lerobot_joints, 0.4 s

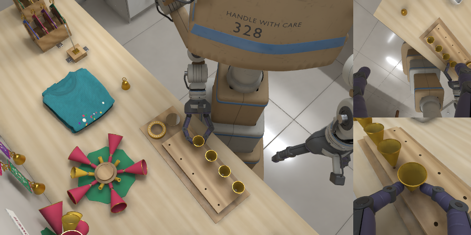R joints -40 3 -32 97 26 -1 85, 223 -147 57, 81 10 -57, 12 -99 0, 23, tips 0 -20 146, 0 19 146. L joints 124 2 -110 82 -76 36 -101, 399 92 426, 0 0 -100, 0 -100 0, 126, tips 0 75 146, 0 -74 147. Torso joints 633. Base. Camera 658 -201 1130, -43 -2 -90, -9 100 2
{"right_j1.pos": -40.4, "right_j2.pos": 3.2, "right_j3.pos": -31.8, "right_j4.pos": 97.3, "right_j5.pos": 26.3, "right_j6.pos": -0.7, "right_j7.pos": 85.5, "right_grip.pos": 18, "right_thumb_x.pos": 0.0, "right_thumb_y.pos": -20.3, "right_thumb_z.pos": 145.8, "right_index_x.pos": 0.0, "right_index_y.pos": 19.3, "right_index_z.pos": 146.1, "left_j1.pos": 123.9, "left_j2.pos": 1.7, "left_j3.pos": -110.3, "left_j4.pos": 82.0, "left_j5.pos": -76.3, "left_j6.pos": 36.0, "left_j7.pos": -101.5, "left_grip.pos": 100, "left_thumb_x.pos": 0.0, "left_thumb_y.pos": 74.5, "left_thumb_z.pos": 146.0, "left_index_x.pos": 0.0, "left_index_y.pos": -74.0, "left_index_z.pos": 146.6, "t1.pos": 633.0, "forward.pos": 0.0, "left.pos": 0.0, "turn_left.pos": 0.0}

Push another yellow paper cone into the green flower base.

{"right_j1.pos": -38.9, "right_j2.pos": 2.8, "right_j3.pos": -31.3, "right_j4.pos": 95.9, "right_j5.pos": 25.8, "right_j6.pos": -1.1, "right_j7.pos": 85.9, "right_grip.pos": 21, "right_thumb_x.pos": 0.0, "right_thumb_y.pos": -22.0, "right_thumb_z.pos": 146.2, "right_index_x.pos": 0.0, "right_index_y.pos": 21.2, "right_index_z.pos": 146.5, "left_j1.pos": 123.9, "left_j2.pos": 1.8, "left_j3.pos": -110.2, "left_j4.pos": 82.1, "left_j5.pos": -76.3, "left_j6.pos": 36.0, "left_j7.pos": -101.4, "left_grip.pos": 100, "left_thumb_x.pos": 0.0, "left_thumb_y.pos": 74.5, "left_thumb_z.pos": 146.0, "left_index_x.pos": 0.0, "left_index_y.pos": -74.0, "left_index_z.pos": 146.6, "t1.pos": 633.0, "forward.pos": 0.0, "left.pos": 0.0, "turn_left.pos": 0.0}
